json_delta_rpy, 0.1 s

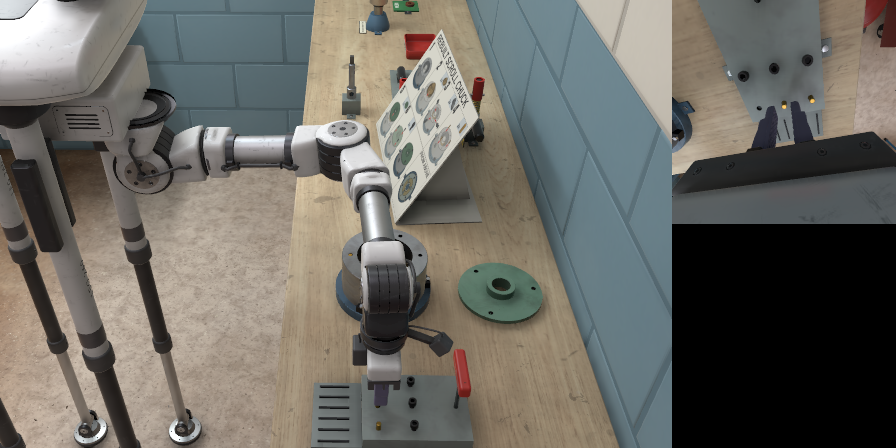R 663 -372 71, 0 0 -100, 1 -100 0, 20. Base. Camera 610 -1055 957, -2 78 -63, 100 2 0

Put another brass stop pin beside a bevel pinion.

{"arm": {"position": {"x": 0.0, "y": 0.4, "z": -2.5}}}
